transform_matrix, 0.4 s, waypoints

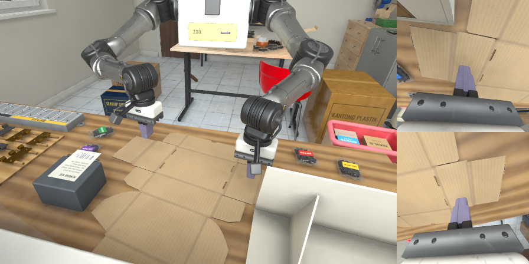R 576 -143 91, -1 0 -100, -26 -96 0, 0. L 665 177 57, 0 1 -100, -26 -96 -1, 0. Base. Camera 1151 102 480, -83 -12 -54, -15 99 1
right matrix: 0.965 -0.263 -0.008 0.576 -0.263 -0.965 -0.002 -0.143 -0.007 0.004 -1.000 0.091; gripper: 0.000
left matrix: 0.965 -0.264 -0.003 0.665 -0.264 -0.965 0.008 0.177 -0.005 -0.007 -1.000 0.057; gripper: 0.000
base: 0.000 0.000 0.000

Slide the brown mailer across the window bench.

right matrix: 0.965 -0.264 -0.002 0.577 -0.264 -0.965 0.001 -0.142 -0.003 -0.001 -1.000 0.057
left matrix: 0.965 -0.263 -0.003 0.664 -0.263 -0.965 0.007 0.176 -0.005 -0.005 -1.000 0.056
